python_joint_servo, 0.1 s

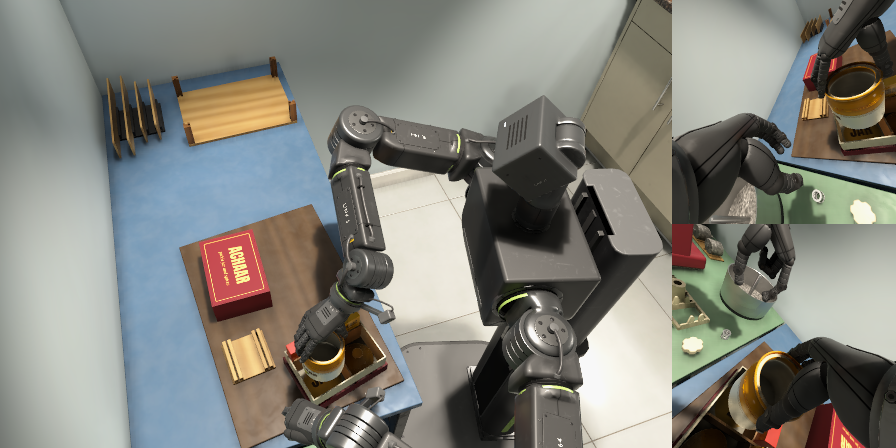R joints 109 4 -99 105 69 -68 80, 435 145 200, 0 1 -100, 87 49 0, 80, tips 12 -3 105, 17 92 103, 3 85 106, -11 83 103, -24 82 89. L joints 97 83 -85 117 98 -63 6, 461 301 219, -4 -8 -100, -87 50 0, 35, tips 13 -15 105, 20 -64 106, 5 -63 106, -8 -33 56, -17 -33 50. Torso joints 709. Base. Camera 430 589 1163, -2 -61 -79, -100 3 0
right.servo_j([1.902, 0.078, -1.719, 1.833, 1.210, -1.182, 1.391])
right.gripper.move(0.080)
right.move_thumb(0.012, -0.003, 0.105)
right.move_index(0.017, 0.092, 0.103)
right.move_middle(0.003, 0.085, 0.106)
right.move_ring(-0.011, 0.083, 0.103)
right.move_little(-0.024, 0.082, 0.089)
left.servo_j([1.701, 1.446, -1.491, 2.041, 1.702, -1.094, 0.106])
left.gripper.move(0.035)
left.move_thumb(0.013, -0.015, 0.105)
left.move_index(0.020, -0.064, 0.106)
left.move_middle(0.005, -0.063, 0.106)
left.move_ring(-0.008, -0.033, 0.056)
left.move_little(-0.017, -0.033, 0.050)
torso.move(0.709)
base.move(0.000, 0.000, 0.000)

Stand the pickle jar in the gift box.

right.servo_j([1.865, 0.090, -1.742, 1.843, 1.152, -1.150, 1.418])
right.gripper.move(0.065)
right.move_thumb(0.010, 0.014, 0.107)
right.move_index(0.016, 0.086, 0.105)
right.move_middle(0.004, 0.074, 0.106)
right.move_ring(-0.011, 0.081, 0.103)
right.move_little(-0.024, 0.083, 0.089)
left.servo_j([1.701, 1.446, -1.491, 2.040, 1.702, -1.094, 0.105])
left.gripper.move(0.036)
left.move_thumb(0.012, -0.016, 0.105)
left.move_little(-0.018, -0.033, 0.049)
